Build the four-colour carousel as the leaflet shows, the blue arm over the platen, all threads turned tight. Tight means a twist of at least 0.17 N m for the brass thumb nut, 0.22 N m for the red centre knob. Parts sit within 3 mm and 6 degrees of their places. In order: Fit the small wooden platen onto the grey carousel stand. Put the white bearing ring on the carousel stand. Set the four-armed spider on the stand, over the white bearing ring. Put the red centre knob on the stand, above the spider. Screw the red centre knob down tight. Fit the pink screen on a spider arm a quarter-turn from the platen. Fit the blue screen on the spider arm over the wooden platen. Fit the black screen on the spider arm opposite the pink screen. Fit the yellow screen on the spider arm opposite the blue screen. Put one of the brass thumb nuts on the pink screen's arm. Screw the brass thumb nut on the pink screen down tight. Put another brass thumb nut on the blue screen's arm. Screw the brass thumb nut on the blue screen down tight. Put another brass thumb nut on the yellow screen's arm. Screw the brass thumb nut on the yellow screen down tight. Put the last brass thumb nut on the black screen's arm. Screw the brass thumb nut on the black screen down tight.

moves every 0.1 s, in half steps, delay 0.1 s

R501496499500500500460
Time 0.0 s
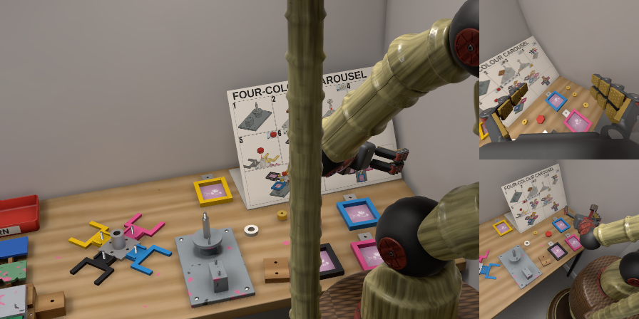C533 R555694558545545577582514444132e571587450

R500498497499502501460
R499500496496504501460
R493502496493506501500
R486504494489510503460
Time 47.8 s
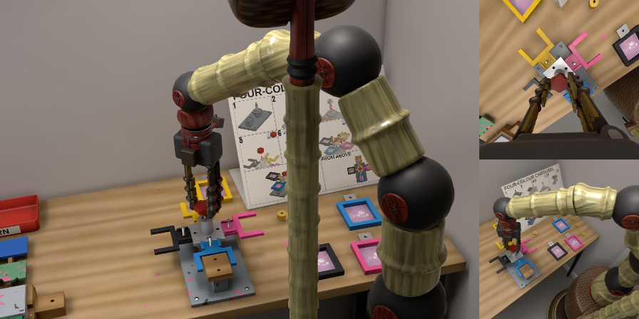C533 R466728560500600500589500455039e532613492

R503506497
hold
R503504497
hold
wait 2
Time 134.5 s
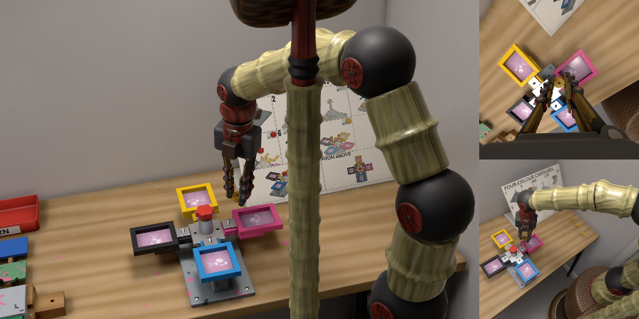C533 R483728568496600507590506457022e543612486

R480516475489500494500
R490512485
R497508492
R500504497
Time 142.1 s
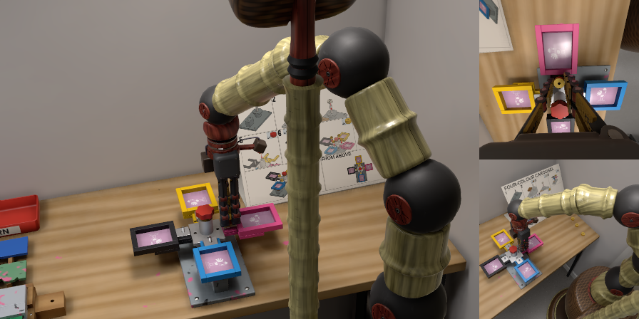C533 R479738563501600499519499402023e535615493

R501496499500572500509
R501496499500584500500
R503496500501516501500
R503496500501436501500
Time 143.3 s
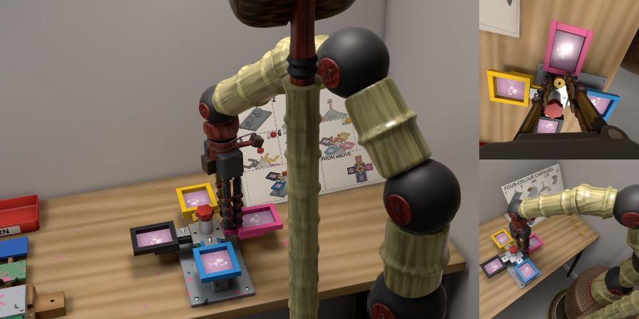C533 R479738563501600500553499415032e535615493

R501496499500386500500
R501496499499398501500
R503498497499482501500
R503496497500570500500
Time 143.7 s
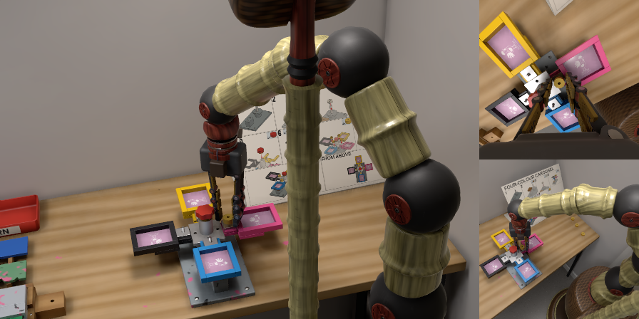C533 R478738563500600499596500471029e535615493

R503496497501610499500
R501496499500616500500
R501496499500618500500
R503496500500612500509
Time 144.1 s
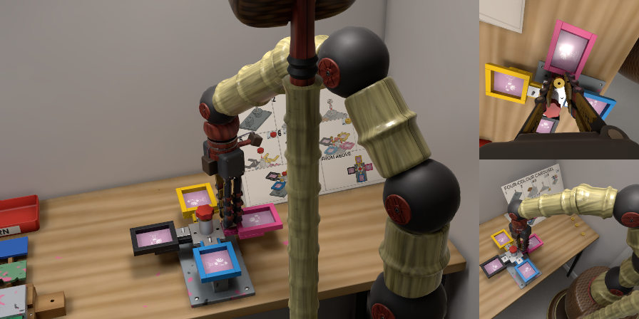C533 R479738563500600499546499411023e535615493

R503496500500584500500
R503496500501556501500
R503496500501542501500
R503496500500538500500
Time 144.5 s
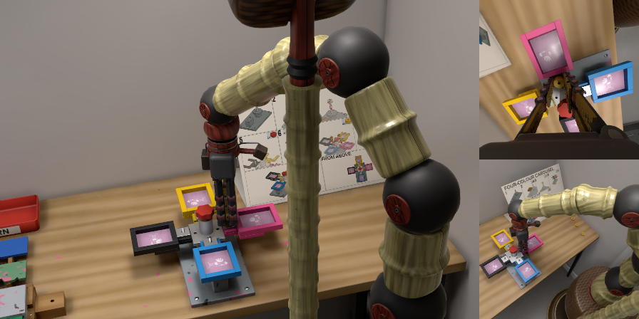C533 R479738563500600500489500401023e535615493

R501496499500538500500
R503496497500528500500
R503496497500472500500
R503496497500414500500
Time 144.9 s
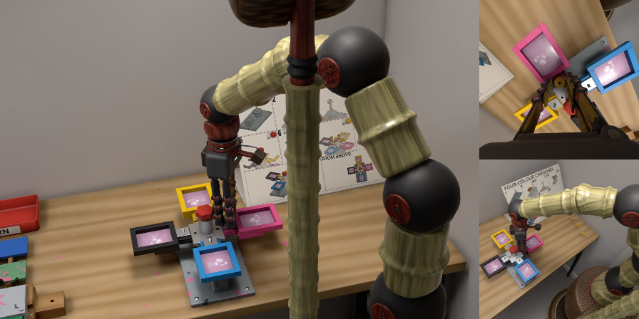C533 R479738563500600499470500405032e535614493

R501498499500388500500
R501498499500382500500
R501496499500382500500
R501496499500382500485
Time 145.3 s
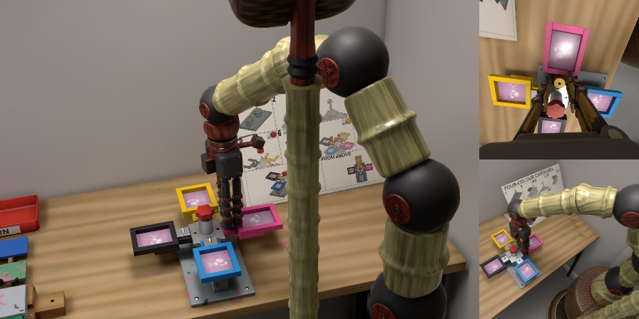C533 R479738563501600499551499414032e535615493

R503496497501382501500
R503498497501400501500
R503496497500482500500
R501496499500570500500
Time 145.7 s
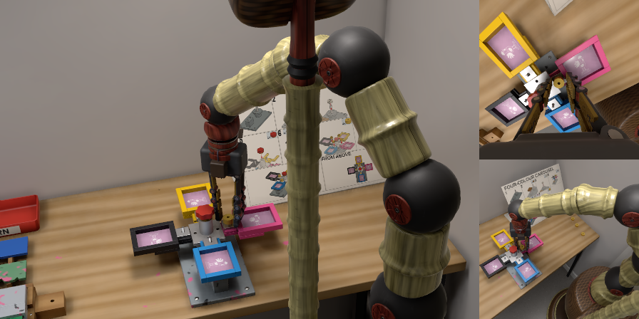C533 R479738563500600500596500471032e535614493

R501496499500610500500
R503498497500616500500
R504498499500616500500
R504498499500612500509
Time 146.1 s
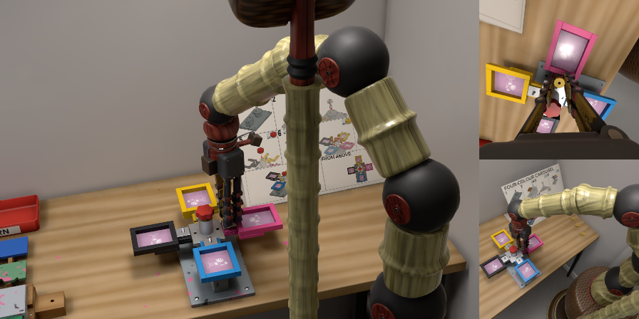C533 R479738563500600500546500411023e535614493

R503496497500586500500
R503496497500556500500
R503496497500540500500
R501496499500538500500
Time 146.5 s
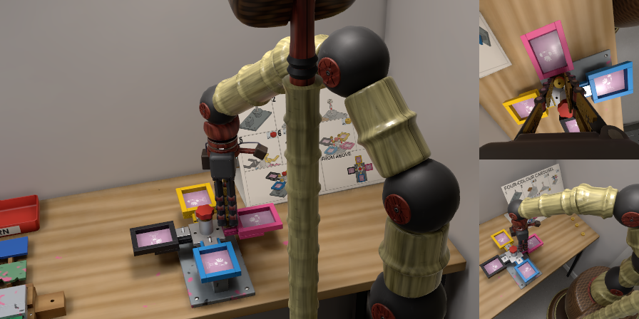C533 R479738563501600499489500401028e535614493

R501496499500538500500
R501498499500528500500
R501498499500472500500
R501496499500414500500
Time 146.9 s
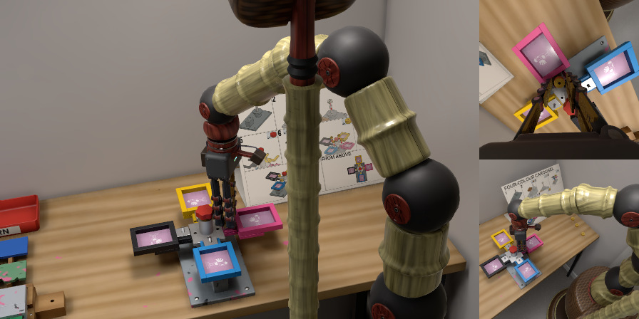C533 R479738563501600499470500405032e535614493

R501496499500388500500
R504496499501382501500
R504496499501382501500
R501496499500384500486
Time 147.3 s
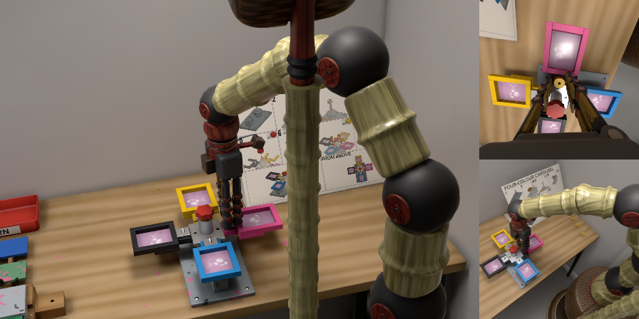C533 R479738563500600500551500414032e535614493

R499496499500384500500
R501498499500390500500
R503496497500432500500
R503496497500476500500
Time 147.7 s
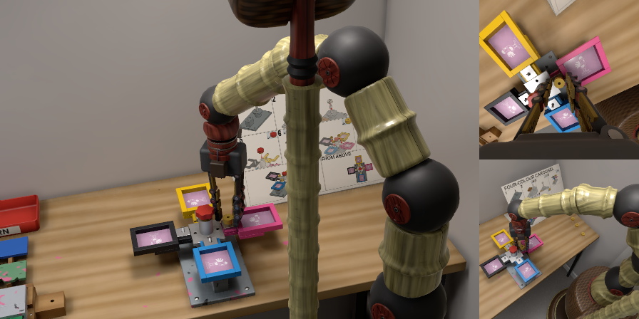C533 R479738563501600500598499478032e535614493

hold
hold
hold
hold
R503498500500550500494
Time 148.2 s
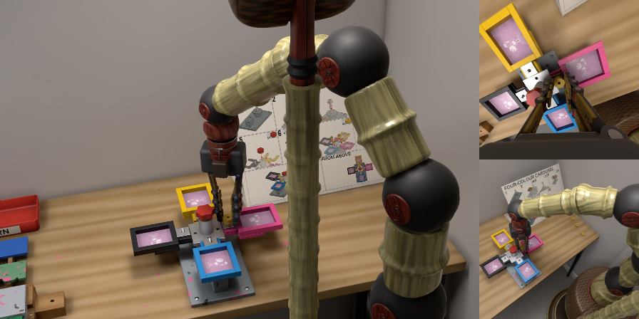C533 R478738563500600500598499482023e535614493

R503498500500600500500
R504496499500616500500
R504496499500616500500
R503496497500616500500
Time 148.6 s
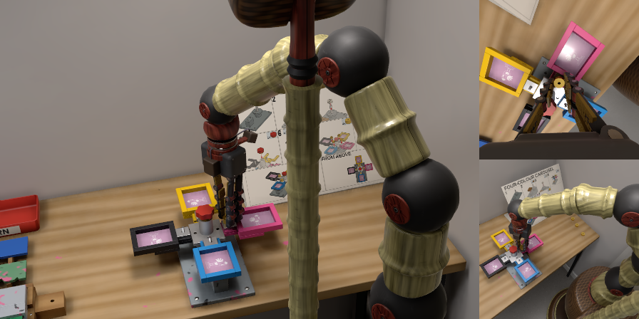C533 R479738563500600499564499423023e535614493

R501496499500618500510
R501496499500618500509
R501496499501600499500
R503496500500518500500
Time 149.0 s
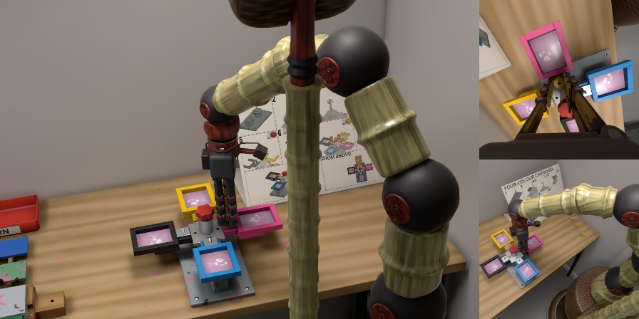C533 R479738563500600499482499402024e535614493

R501498499500432500500
R503496497500390500500
R503496497500382500500
R501496499500382500500
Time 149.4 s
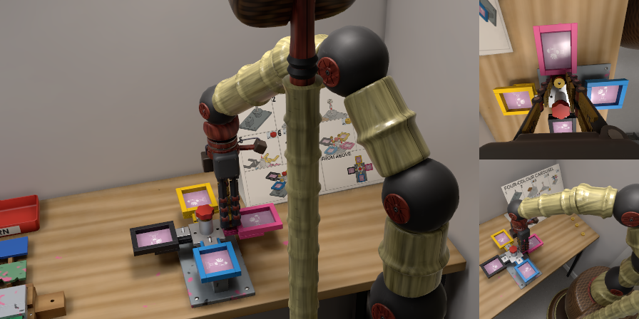C533 R479738563501600499530499405032e535614493

R501498499500382500486
R501496499499384501500
R501496499499400501500
R503496497501482501500
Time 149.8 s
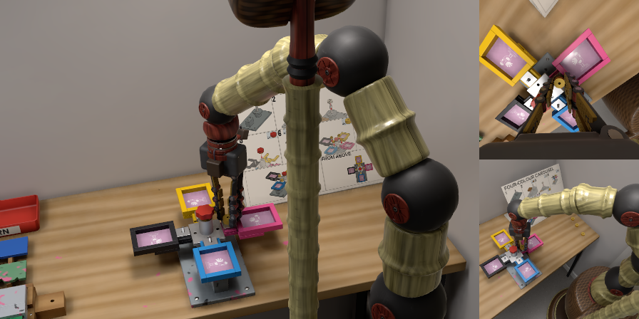C533 R478738563501600499592499462023e535614493

R503496497501570501500
R504496499500610500494
R504496499500612500500
R504496499500584500500
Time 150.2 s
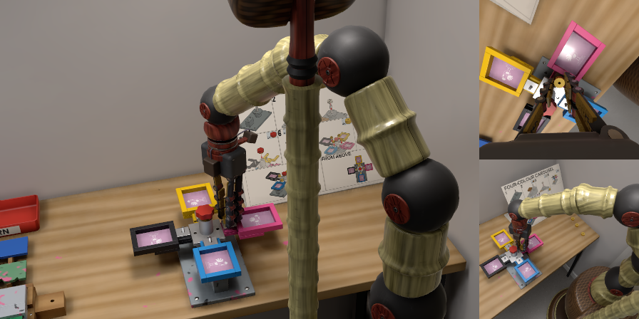C533 R478738563500600500564500423023e535614493

R504496499500556500500
R504496499499542499500
R504496499499538499500
R504496499500538500500
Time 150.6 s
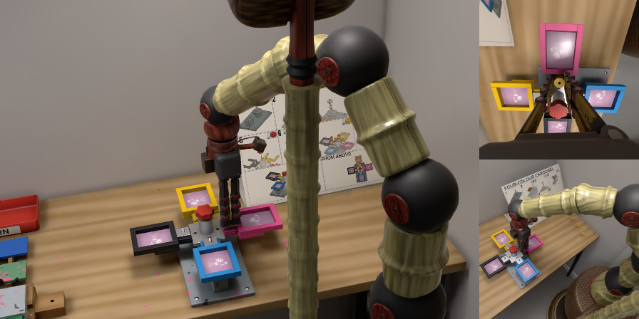C533 R479738563500600499526499404023e535614493

R503496497501544499510
R503496497501572499509
R503496497500586500500
R503496497500516500500
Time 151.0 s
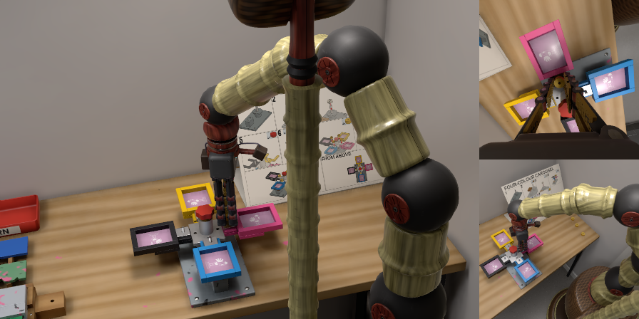C533 R479738563501600500482500402023e535614493

R504496499500430500500
R503496500500390500500
R501496499500382500500
R500496497500382500500
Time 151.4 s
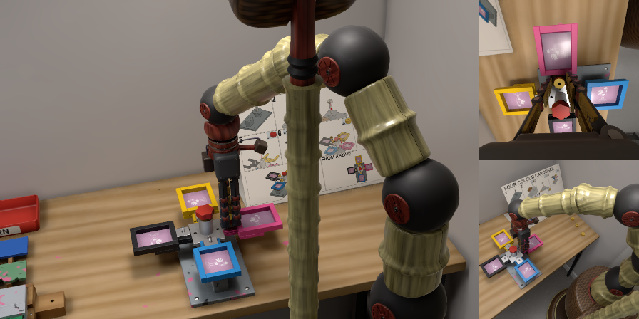C533 R479738563501600500530500405032e535614493

R501496499500384500486
R501496499500384500500
R501496499500398500500
R501496499500480500500
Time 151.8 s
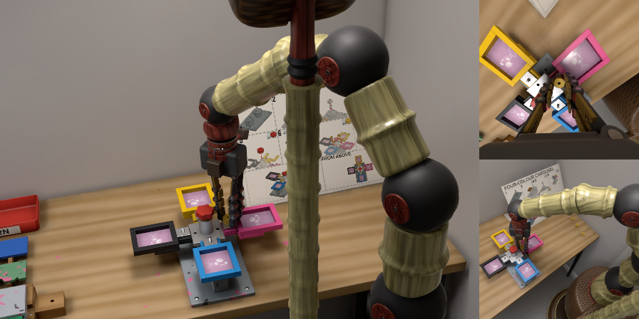C533 R479738563501600500592499462023e535614493

R503496497500570500500
R503496497500610500494
R503496497500618500500
R503496497501618501500
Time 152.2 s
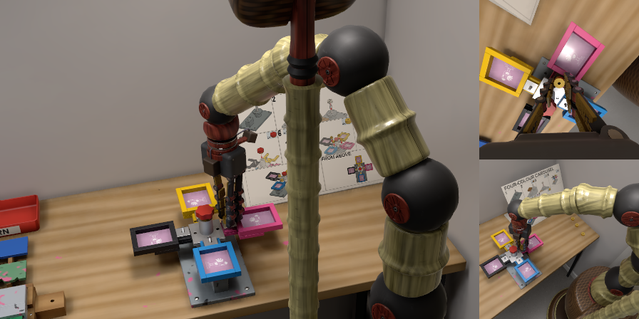C533 R479738563501600500564499423023e535614493

R501496499501612501510
R501496499500584500509
R501496499500554500500
R501496499500542500500
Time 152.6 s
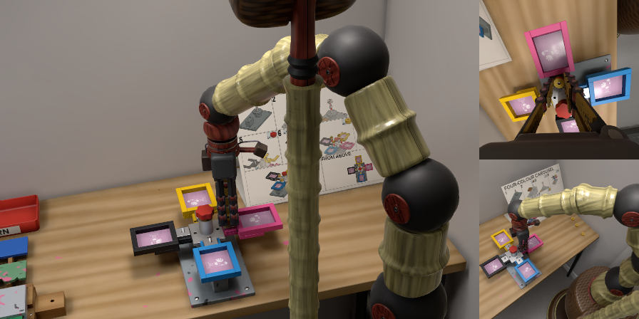C533 R479738563501600500497500400024e535614493

R503498497500540500500
R504498499500538500500
R504496499500526500500
R501496499501472501500
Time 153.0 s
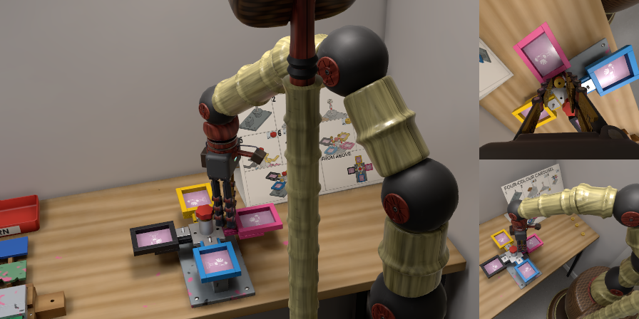C533 R479738563501600499469500405032e535614493

R501496499500414503500
R501496499500388500500
R501496499500384500500
R501498499500382500500
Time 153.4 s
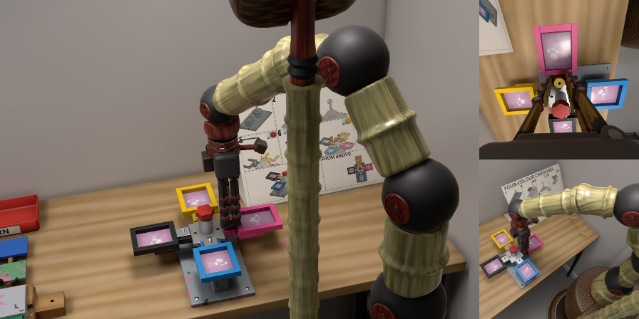C533 R479738563500600500530500405032e535614493

R501498499500382500486
R501496499500382500500
R501496499500398500500
R503496497500482500500
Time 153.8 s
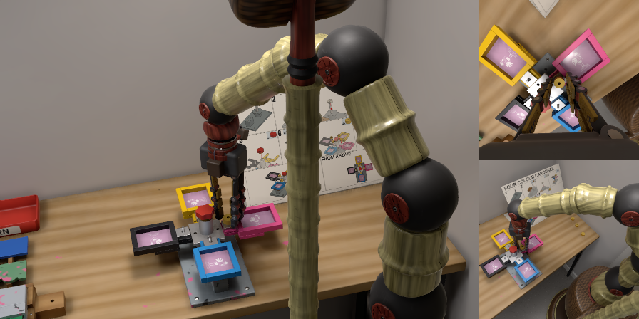C533 R479738564501600500593499462032e535614493

R503496497500570500500
R503496497501610501500
R504496499501618501500
R504496499500618500500
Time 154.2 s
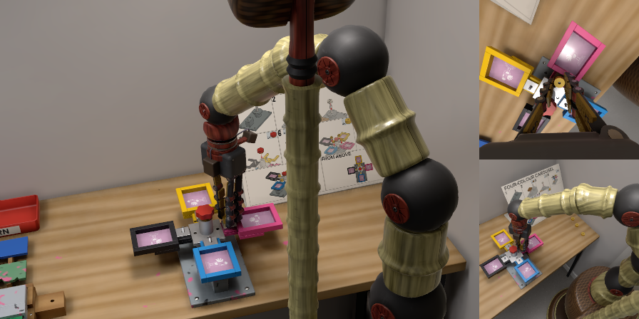C533 R478738563500600500564500423023e535614493

R504496499500618500509
R504496499500618500500
R503496497500602500500
R503496497500518500500
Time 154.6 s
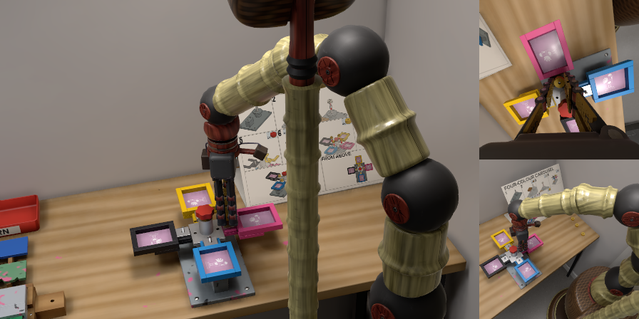C533 R479738563500600500482500402023e535614493

R503496497500430500500
R501496499500390500500
R500498500500382500500
R501498499500382500500
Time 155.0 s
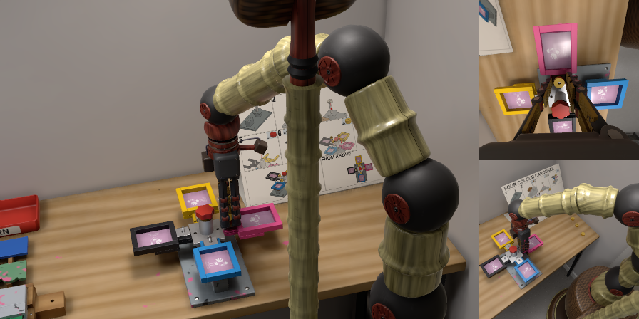C533 R479738563500600500530500405032e535614493

R501496499500384500486
R501496499500384500500
R501496499500398500500
R503496497500480500500
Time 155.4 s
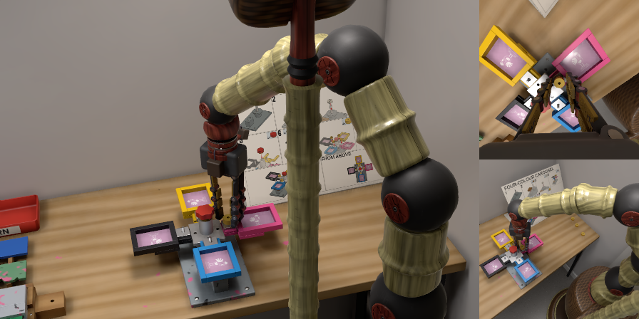C533 R479738563500600500592499462032e535614493

R503496497500570500500
R503496497500610500500
R504498499500618500500
R504496499500618500500
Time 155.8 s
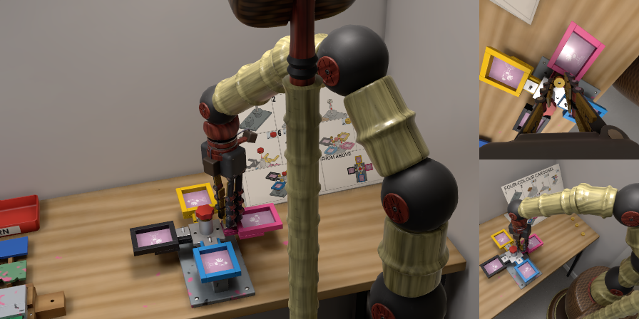C533 R479738563500600499564499423023e535614493

R503496497500618500509
R503496497500616500500
R503496497500600500500
R501496499500520500500
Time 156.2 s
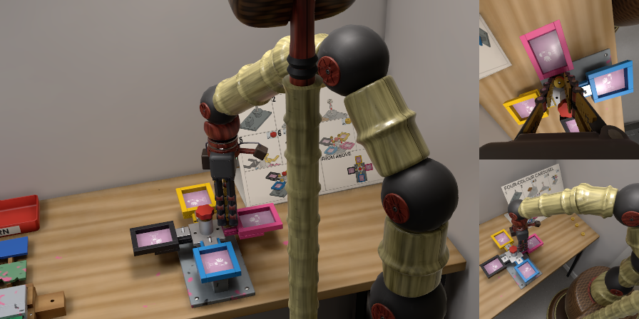C533 R479738563500600499482499402024e535614493

R501498499500432500500
R501498499500390500500
R501496499500382500500
R501496499500382500500
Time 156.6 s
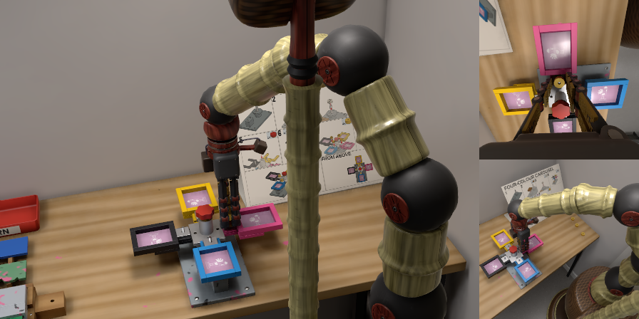C533 R479738563501600499530499405032e535614493

R501496499500382500486
R501496499501382501500
R501496499501392501500
R503498497500432500500
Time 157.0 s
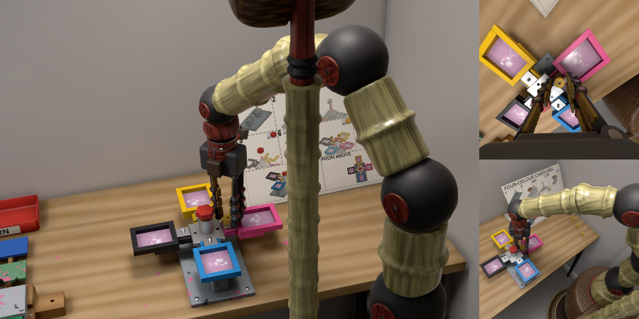C533 R478738563500600500593500463032e535614493

hold
hold
hold
R503496500500500500500
R503496500500500500494
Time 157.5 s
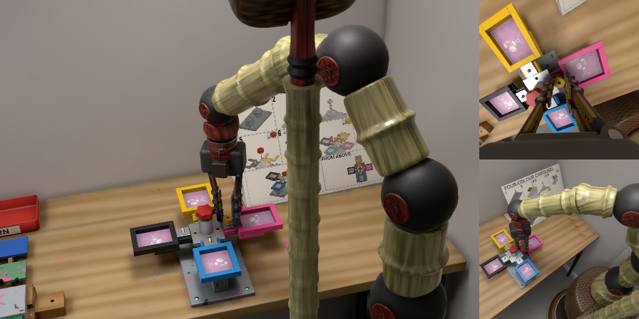C533 R478738563500600500598499482023e535614493

hold
Re500510497
hold
hold
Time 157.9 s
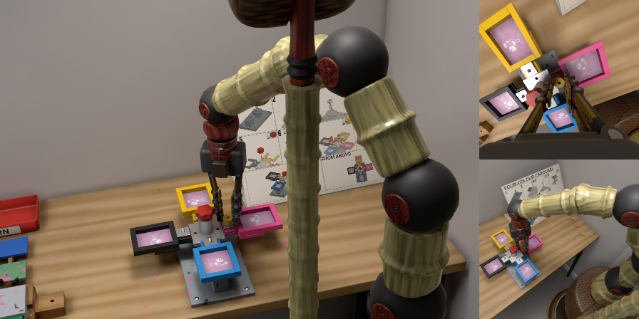C533 R478738563500600499598499482023e535614493

hold
R504496499500550500500
R504496499500598500500
R504496499500616500500
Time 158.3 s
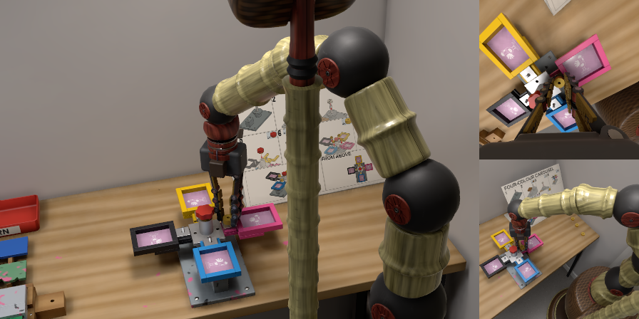C533 R479738563500600499591499458023e535615493

R503496497501618499500
R503496497501618499500
R501496499500614500510
R501496499500586500509
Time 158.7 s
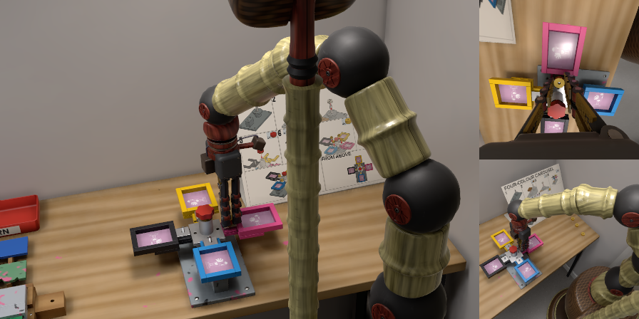C533 R479738563501600500525500403023e535614493

R503496500500554500500
R503496500501540501500
R501496499501540501500
R503498497500540500500
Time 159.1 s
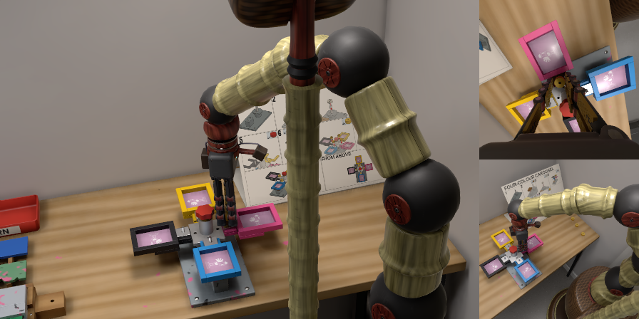C533 R479738563500600500482500402030e535614493

R503498497500526500500
R503496497500472500500
R503496497500414500500
R501496499500388500500
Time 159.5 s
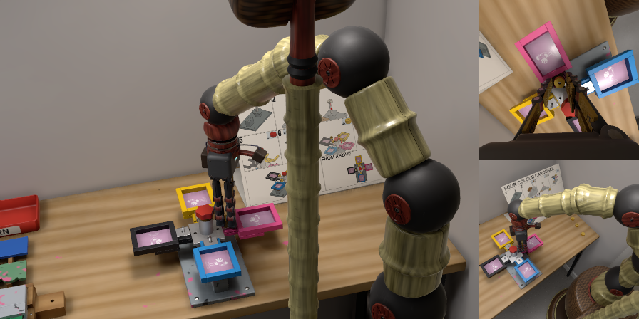C533 R479738563501600500487500401032e535614493

R501496499500382500500
R501496499500382500500
R501498499500382500486
R501498499500382500500
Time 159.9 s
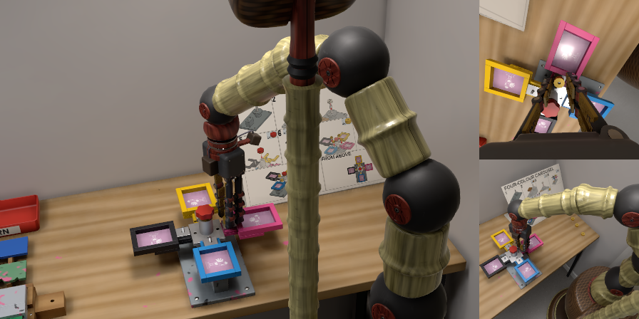C533 R479738563501600500568499427032e535614493

R501496499499400501500
R501496499500482500500
R503496497500570500500
R503496497500610500500
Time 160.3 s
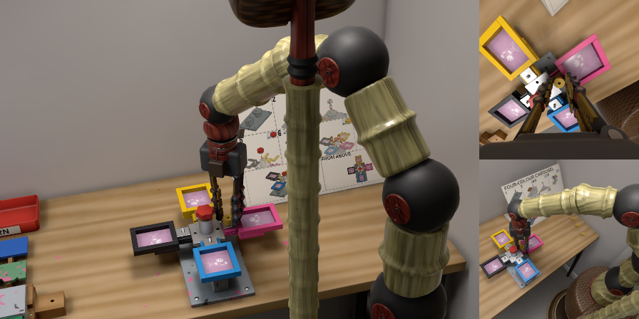C533 R479738563501600500590499457025e535614493

R504496499500616500500
R504496499500618500500
R504496499500618500509
R504496499501618499500
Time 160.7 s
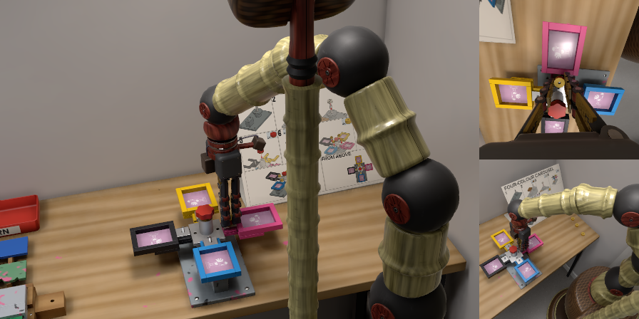C533 R479738563500600499524499403023e535614493

R503496497501600499500
R503496497500518500500
R503496497500430500500
R501496499500390500500
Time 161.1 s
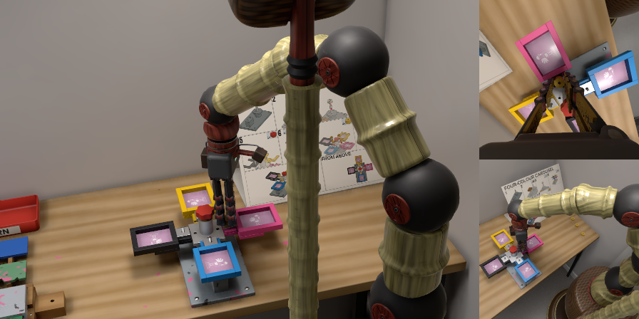C533 R479738563501600500487500401027e535614493

R501496499500384500500
R501496499500384500500
R501496499500382500486
R501496499499382501500
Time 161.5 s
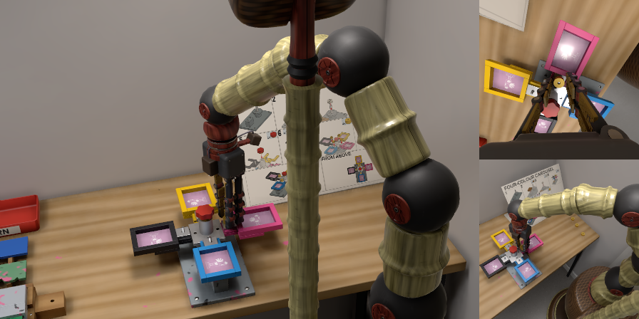C533 R479738563501600500568499427032e535614493

R501498499499398501500
R501498499501482501500
R501496499501570501500
R503494497500610500500
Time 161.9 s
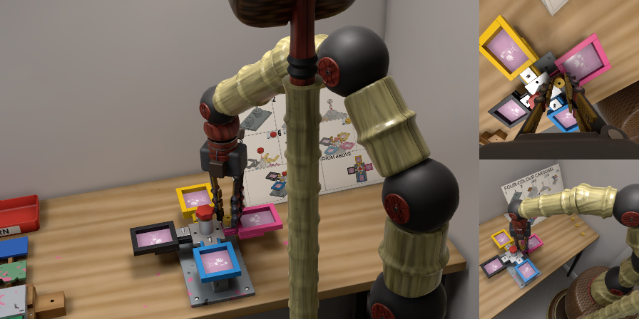C533 R478738563500600500590500457023e535614493

R504494499500616500500
R504494499500616500500
R504494499500612500509
R503494497500586500500
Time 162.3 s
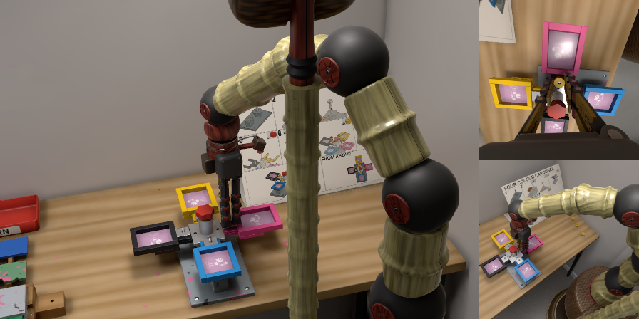C533 R479738563500600500525500403023e535614493

R503494497500556500500
R501494499500542500500
R501494499500538500500
R503498497499538499500
